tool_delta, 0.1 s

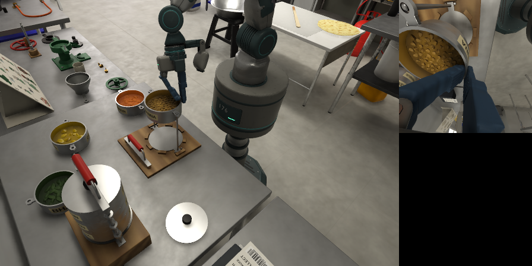R -39 512 674, 14 92 -36, 94 -1 35, 3. Camera 707, 3 71 71, 100 -5 0

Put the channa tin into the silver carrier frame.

R501500502501500500497
